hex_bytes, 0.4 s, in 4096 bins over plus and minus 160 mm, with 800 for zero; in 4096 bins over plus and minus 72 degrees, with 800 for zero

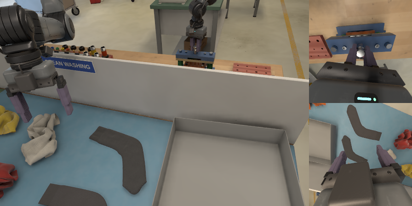R -300 342 376, 4 97 -24, -99 0 -16, 94. L 172 559 1049, 0 100 0, -82 0 57, 25. Base. Camera 727, -6 66 75, 100 9 0

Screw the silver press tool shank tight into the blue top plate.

800800800800800800000800800800800800967FFF800800800
